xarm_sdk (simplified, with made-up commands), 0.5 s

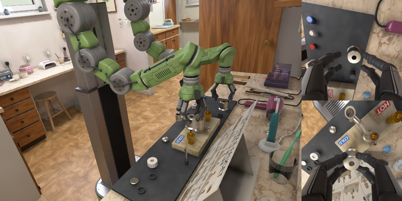R 525 -97 167, -1 0 -100, 60 80 -1, 19, tips 19 -17 146, 18 18 145, -18 17 146, -18 -18 146. L 537 294 84, -1 0 -100, 99 12 -1, 51, tips 18 34 146, 18 -33 146, -18 -33 146, -18 33 147. Base. Camera 816 -739 593, -54 72 -43, 82 56 -10
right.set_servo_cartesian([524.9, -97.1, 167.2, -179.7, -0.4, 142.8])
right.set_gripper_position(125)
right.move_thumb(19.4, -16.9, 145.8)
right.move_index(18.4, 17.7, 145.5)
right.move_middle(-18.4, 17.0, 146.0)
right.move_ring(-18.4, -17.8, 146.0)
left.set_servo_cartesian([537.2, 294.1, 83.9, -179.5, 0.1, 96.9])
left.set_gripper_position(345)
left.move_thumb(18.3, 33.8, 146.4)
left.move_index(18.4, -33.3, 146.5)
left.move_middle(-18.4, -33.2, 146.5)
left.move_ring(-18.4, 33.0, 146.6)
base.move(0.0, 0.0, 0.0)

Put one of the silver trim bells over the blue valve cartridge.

right.set_servo_cartesian([524.3, -98.2, 167.5, -179.9, -0.5, 142.8])
right.set_gripper_position(27)
right.move_thumb(18.8, 0.2, 138.6)
right.move_index(18.4, -3.7, 136.1)
right.move_middle(-18.4, -6.3, 135.6)
right.move_ring(-18.4, 6.2, 135.9)
left.set_servo_cartesian([537.2, 297.1, 83.0, -180.0, 0.1, 96.9])
left.set_gripper_position(347)
left.move_thumb(18.3, 33.9, 146.3)
left.move_index(18.4, -34.0, 146.4)
left.move_middle(-18.4, -33.4, 146.5)
left.move_ring(-18.4, 33.3, 146.6)
base.move(0.1, -0.1, 0.0)
